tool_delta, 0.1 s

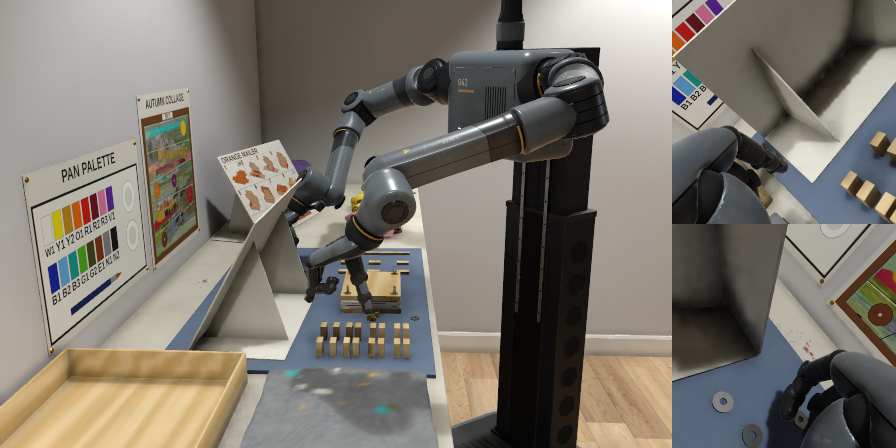R -166 519 1612, -1 100 0, -95 -1 -31, 15, tips 18 25 107, 26 68 109, 6 44 75, -13 40 67. L -11 413 1038, -1 100 1, 91 1 -41, 70, tips 17 13 122, 29 -103 125, 6 -44 75, -13 -40 67. Base. Camera 557, -1 26 97, 100 2 0

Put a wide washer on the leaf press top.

R505503508500500500501t500500500i500500500m500500500r500500501 L500500500500500500501t500500500i500498500m500500500r500500500 B500500500
